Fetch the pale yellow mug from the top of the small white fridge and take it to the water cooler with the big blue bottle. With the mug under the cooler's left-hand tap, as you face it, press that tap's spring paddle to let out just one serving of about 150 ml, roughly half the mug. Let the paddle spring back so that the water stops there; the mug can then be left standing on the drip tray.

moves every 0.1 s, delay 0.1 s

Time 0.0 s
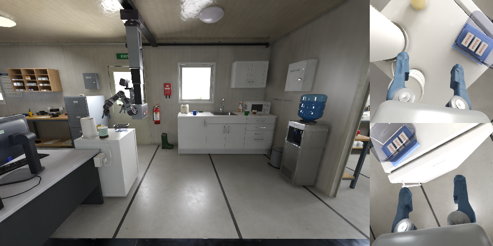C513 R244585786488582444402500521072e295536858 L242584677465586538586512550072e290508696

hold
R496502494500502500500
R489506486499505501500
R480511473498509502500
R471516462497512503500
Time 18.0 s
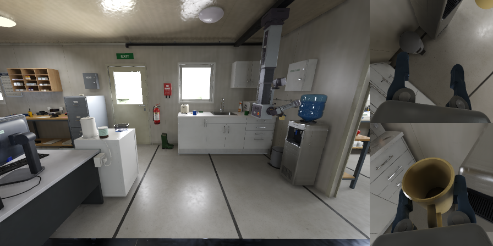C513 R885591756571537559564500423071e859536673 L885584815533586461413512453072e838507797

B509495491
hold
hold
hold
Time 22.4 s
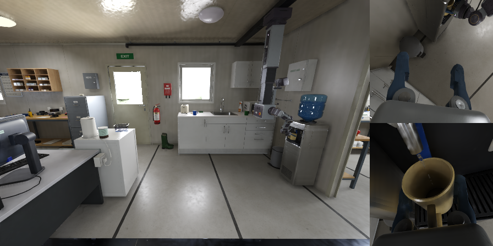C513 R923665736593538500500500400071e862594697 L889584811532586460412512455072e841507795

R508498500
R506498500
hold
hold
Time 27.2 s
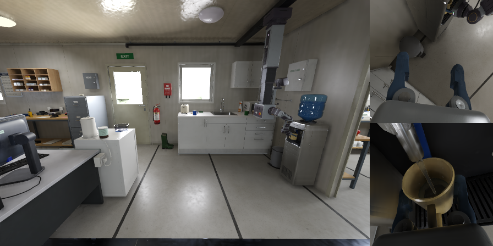C513 R925665736593538500500500400071e862594697 L889584811532586460412512455072e841507795

hold
R502499500
R496499500
R489500500
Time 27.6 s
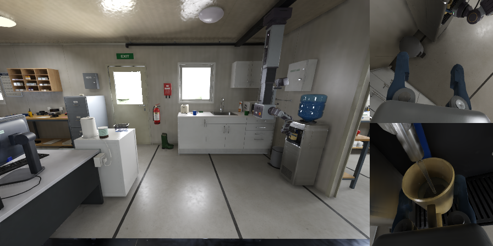C513 R924665736593538500500500400071e862594697 L889584811532586460412512455072e841507795

R486500500
R488501500
R492504500
R496506500
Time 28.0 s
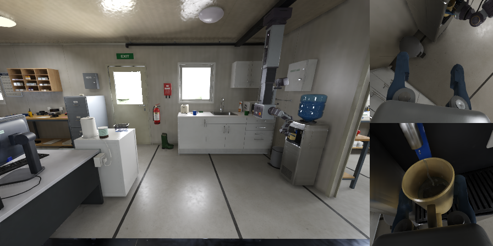C513 R919666736593537500500500400071e862594696 L889584811532586460412512455072e841507795

R498506500
R500505500
R500503500
hold
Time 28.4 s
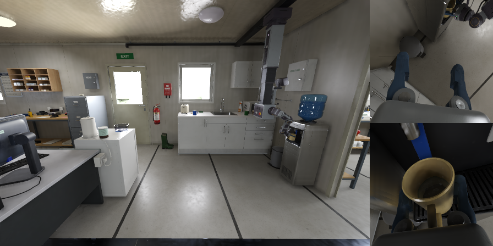C513 R919667736593537500500500400071e861595697 L889584811532586460412512455072e841507795

hold
R500503500500500501510
hold
hold
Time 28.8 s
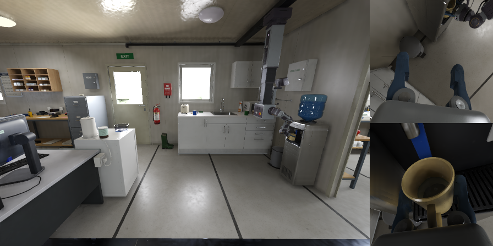C513 R919668736593537499500500400072e861596697 L889584811532586460412512455072e841507795

hold
hold
hold
R498500500
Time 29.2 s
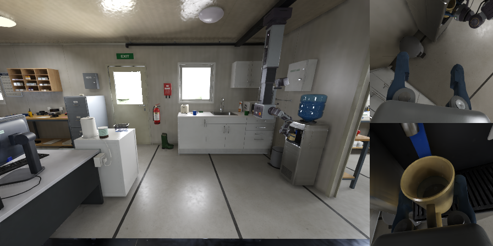C513 R919668736593537499500500400072e861596697 L889584811532586460412512455072e841507795

R494500500
R488499499
R478497499
R468494500
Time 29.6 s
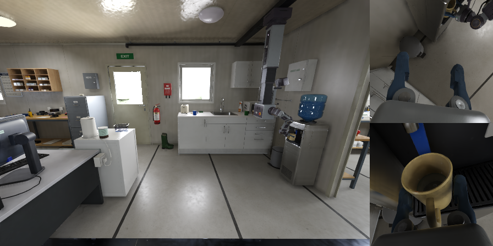C513 R915668736593538500500500400072e861595695 L889584811532586460412512455072e841507795

R460492500
R456490500
R453487500
R451486500
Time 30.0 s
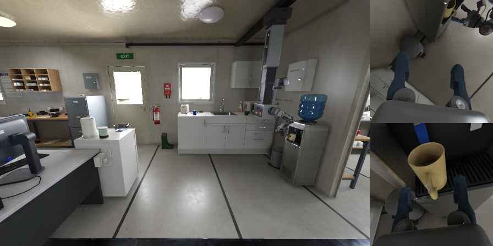C513 R897663736593538500500500400072e862594692 L889584811532586460412512455072e841507795

R450486500
R452487500
R464491500
R478496500e497507500
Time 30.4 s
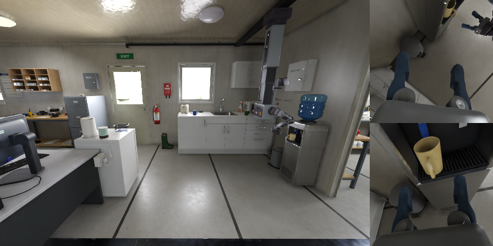C513 R882659736593538500500500400072e862595691 L889584811532586460412512455072e841507795

R490499500e497506500
hold
hold
hold
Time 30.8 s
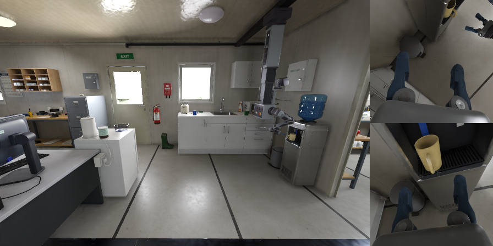C513 R880659736593538500500500400072e861596691 L889584811532586460412512455072e841507795

hold
hold
hold
hold
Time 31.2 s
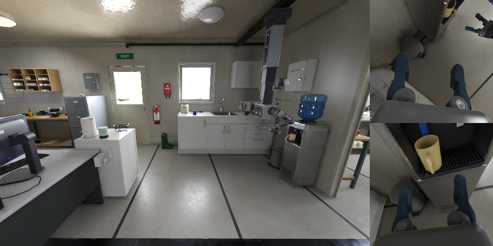C513 R880659736593537499500500400072e861597691 L889584811532586460412512455072e841507795

hold
hold
hold
hold
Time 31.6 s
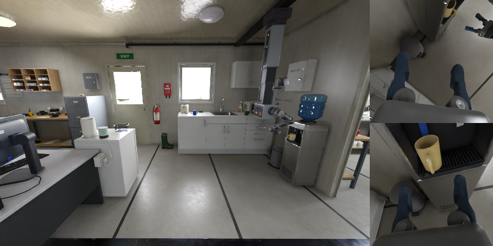C513 R880659736593537499500500400072e861597691 L889584811532586460412512455072e841507795

hold
hold
hold
hold
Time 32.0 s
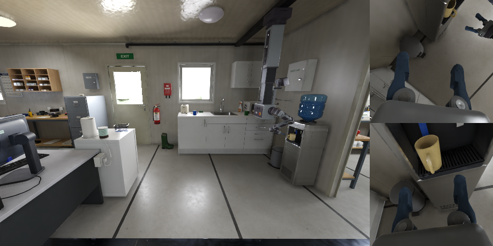C513 R880659736593537499500500400072e861597691 L889584811532586460412512455072e841507795

done
